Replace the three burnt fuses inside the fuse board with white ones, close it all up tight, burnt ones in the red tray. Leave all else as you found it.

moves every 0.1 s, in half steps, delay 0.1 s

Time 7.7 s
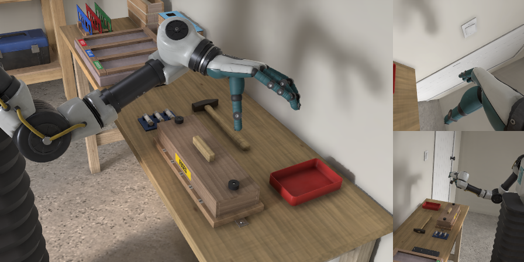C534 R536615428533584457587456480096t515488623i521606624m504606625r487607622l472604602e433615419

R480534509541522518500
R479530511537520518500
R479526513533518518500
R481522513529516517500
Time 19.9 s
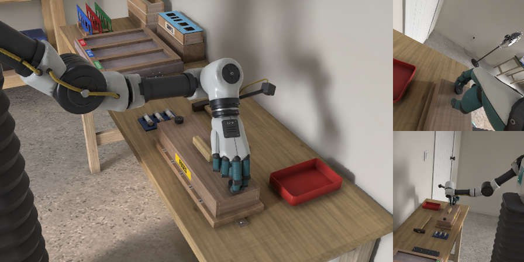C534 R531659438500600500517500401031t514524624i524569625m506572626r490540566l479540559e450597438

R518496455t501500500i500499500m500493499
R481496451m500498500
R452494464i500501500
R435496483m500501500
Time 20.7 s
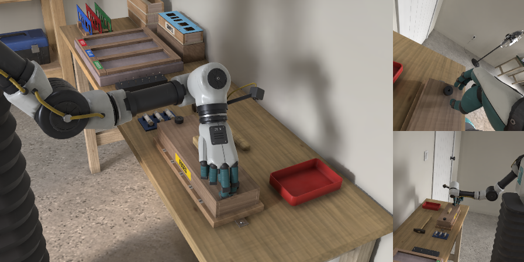C534 R519659435500600500517500401030t515525624i524569625m506569625r490540566l479540559e439608431

R544498536t500499500
R563496521t502499500
R564496507i500491499
R547496482i500494499m501494499
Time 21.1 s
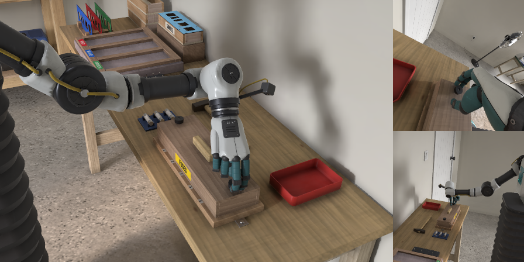C534 R531659438500600500517500401031t515524624i524569625m506572626r490540566l479540559e450597438

R520496455i500499500m501493498
R481496451m500498499
R450494465m500501500
R435496485m500501501
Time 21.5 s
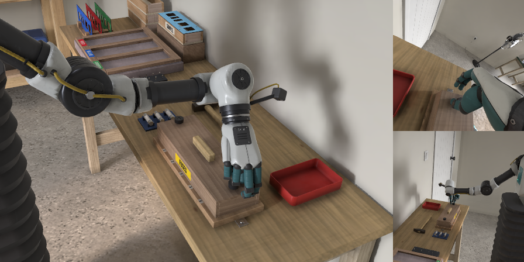C534 R527658430501600501517500402033t525521625i524569625m506569625r490540566l479540559e446603430

R436498499t494501500
R457498512t489506499
R489496523t491509499
R519496523t498503500
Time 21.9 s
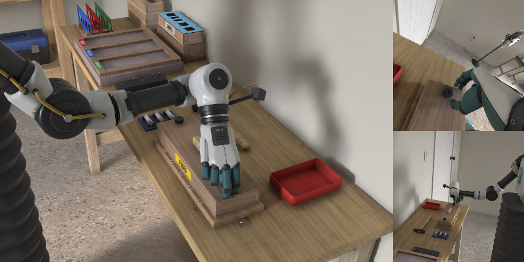C534 R520658432500600500517500401030t515524624i524569625m506569626r490540566l479540559e440608430

R531500516t500501500
R522498507t502499500
hold
hold
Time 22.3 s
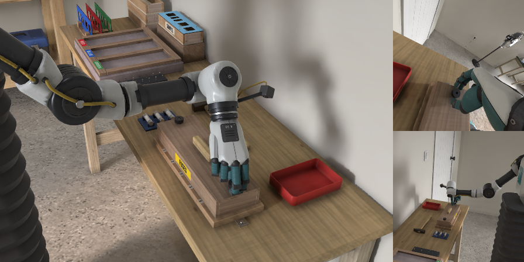C534 R525659434500600500517500402029t515525624i524569625m506569626r490540566l479540559e445604433

hold
R474496497
R456496496
R462496508
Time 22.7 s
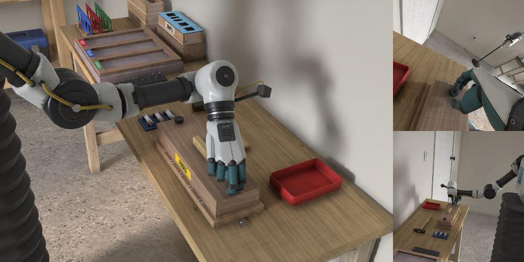C534 R520659434500600500517500402030t515524624i524569625m506569626r490540566l479540559e440608431

R485496523
R518496529
R544496528
R561494519
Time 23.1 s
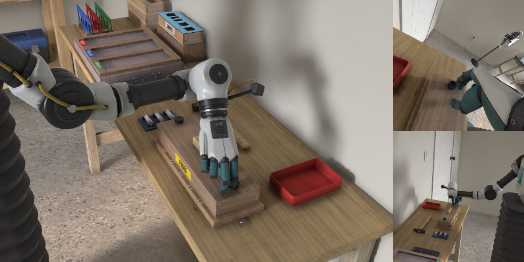C534 R524659438499600499516499401035t515524624i524577626m506572626r490540566l479540559e443604435

R564496507i501490499
R549496481i500492499
R520496457i500499500m500493498
R481496451m500498499
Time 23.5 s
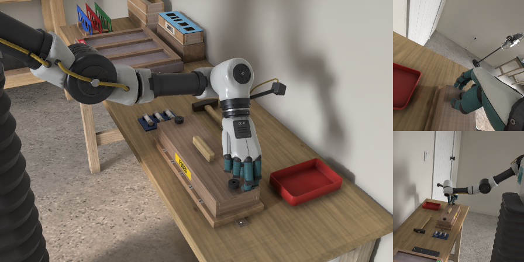C534 R532659433499600500517500401029t515524624i524568625m506569625r490540566l479540559e451597436

R452494464m500500499
R437496483i500501500m500501500
R434498499
R447498525
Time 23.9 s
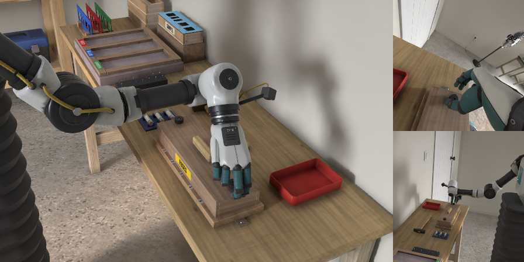C534 R522658431500600500517500401036t520518625i524569625m506569625r490540566l479540559e441608428

R474496547t492508499
R515496549t498502500
R544498534t500501500
R563496519t502499500
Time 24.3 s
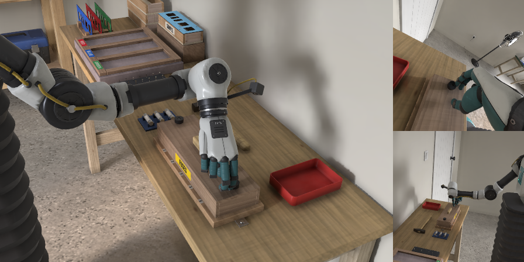C534 R522658438500600499517499401033t514525624i523577626m506569625r490540566l479540559e444604435

R564496507i500491499
R547496484i500494499m501494499
R518498457i500499500m500494499
R481496451m500499500
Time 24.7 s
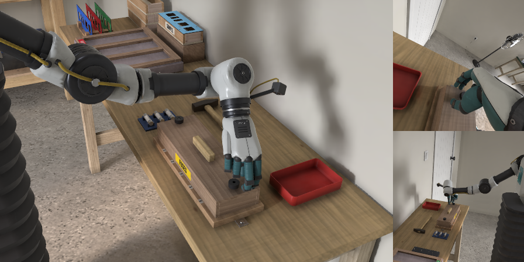C534 R532659433499600500517500401029t515524624i524568625m506569625r490540566l479540559e451597436

R452494462
R435494483
R434498499t494502500
R449500525t489508499
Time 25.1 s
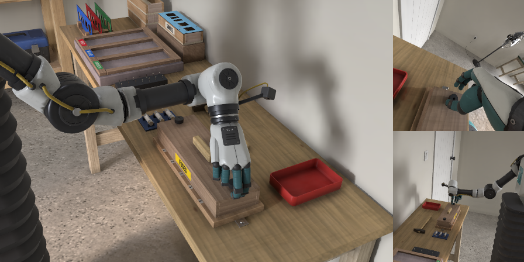C534 R520658431500600500517500401033t517521625i524569625m506569625r490540566l479540559e441608428

R476496547t493508499
R515496549t499502500
R544498536
R561496521t501499500
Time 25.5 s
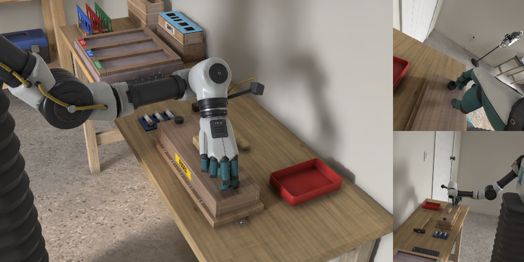C534 R522658438500600499517499401033t514525624i523577626m506569625r490540566l479540559e443604435

R563496509t501499500i501491499
R540496494i500493499m501494499
R505498480i500499500m501493499
R473498477m500498500
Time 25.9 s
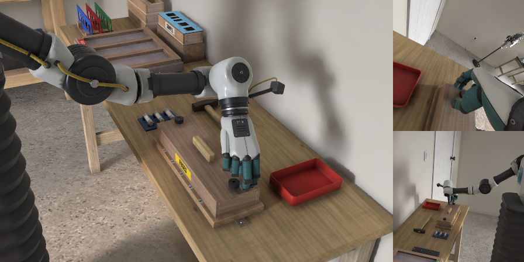C534 R531659437499600500517500401029t515524624i524568625m506569625r490540566l479540559e450597437

R457498484
R468498492i500501500m500501500
R486498497m500501500
hold
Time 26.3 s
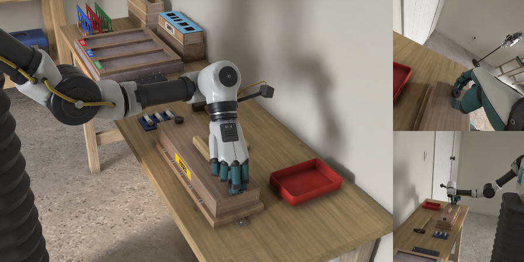C534 R525659434500600500517500402030t515524624i524569626m506569625r490540566l479540559e444604433

hold
hold
hold
R474494495
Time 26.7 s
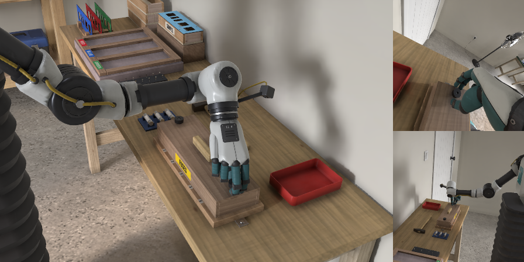C534 R525659434500600500517500402030t515524624i524569625m506569625r490540566l479540559e445604433

R454492494
R460494508
R485494525
R518496531
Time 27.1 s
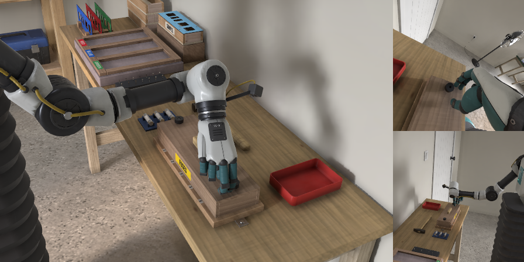C534 R519658436500600500517500402030t515524624i524569626m506569625r490540566l479540559e439608432

R544498528
R561496519
R563496509i500490499
R540496494i499493499m501493499
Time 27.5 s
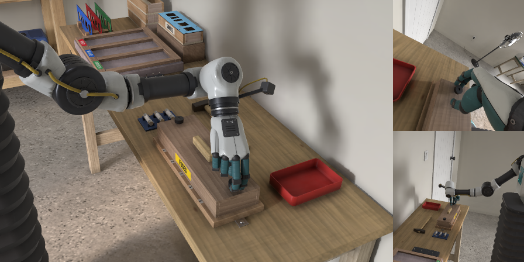C534 R529658438500600500517500401033t515524624i524570626m506574626r490540566l479540559e450597438

R505498478i500499500m500493498
R473498473m500498499
R457498482m500501500
R466498492
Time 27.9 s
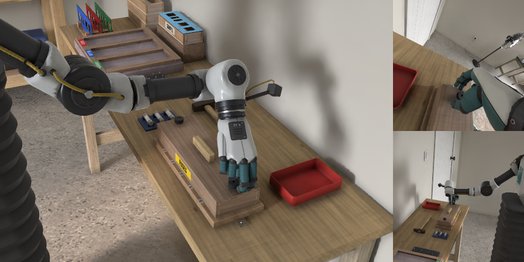C534 R527659435500600500517500402029t515524624i524569626m506568625r490540566l479540559e446603433

hold
hold
hold
hold
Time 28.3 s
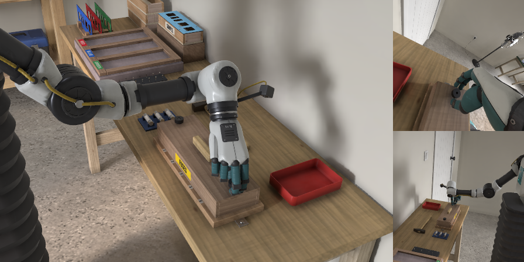C534 R525659434500600500517500402030t515524624i524569626m506569625r490540566l479540559e445604433

Rt500505500i500494500m500495500
R496496500500496500500
R496496500t500505500i500495500m500495500
R496496500500488500500t500504499i499497499m500498499
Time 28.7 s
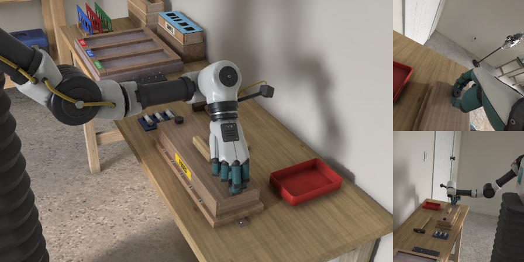C534 R525659435500600500520500402020t515528625i524563626m506564625r490540566l479540559e444604433

R498496500500456500500t501515496i499493498m500494498r500501498l500500498
R498496500500420500500t502521493i498490496m499491496r500500497
R496496498500402498500t502521493i498489496l501500497
R496496498502398498500t503521492i498489496m499490495r500500497
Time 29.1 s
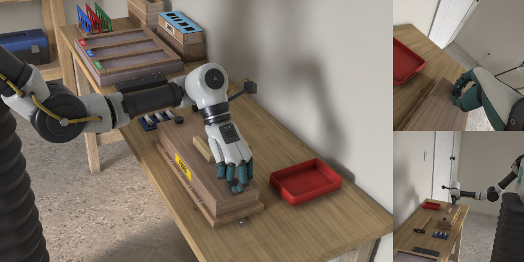C534 R525659435500600500570500429016t515531624i523562625m506563624r490540563l479540557e434613423

R498496498500398500500t503523491i498489496r500500497l501501498
R498496498500398500500i498488496m500490496r500500497l500500498
R498496498500398498500t502523491r500500497l500500498
R498496498502398498500l500500498
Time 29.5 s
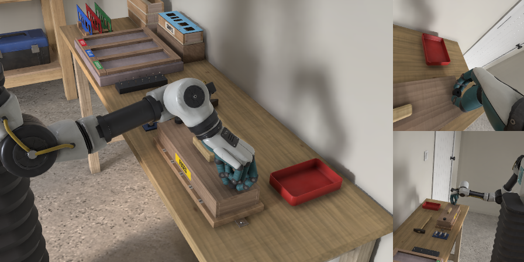C534 R525659435499600500599500487016t516532624i523562625m506563624r490540560l479540554e427618406

R500496498502396500500t501522492i499488496r500501497l500501498
R500496500500398500500t501520493i499489496m500491496l500501498
R500496500500402500500t500518494i499490497l500501498
R500496500502408500500t500515495i498491497m500492497r500501499
